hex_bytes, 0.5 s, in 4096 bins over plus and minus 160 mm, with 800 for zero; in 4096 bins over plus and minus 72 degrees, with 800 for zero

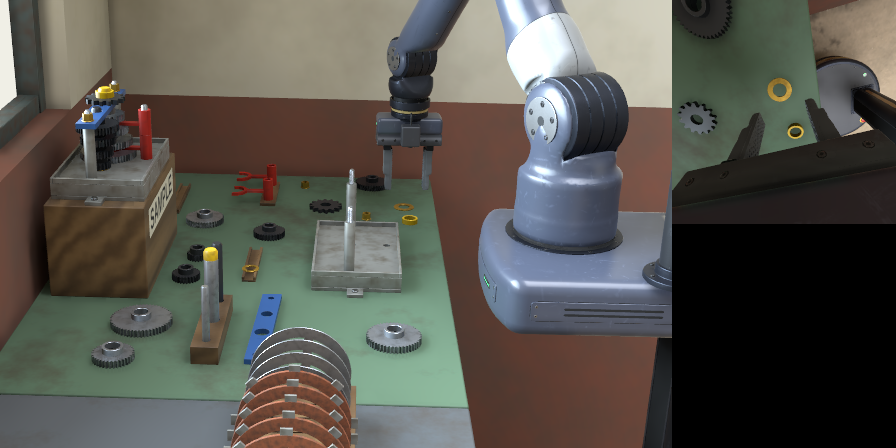R 136 614 1802, 0 100 0, 100 0 2, 54. Camera 669, 1 36 93, 100 -2 0

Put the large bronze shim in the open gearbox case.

8A78068B080980383381A
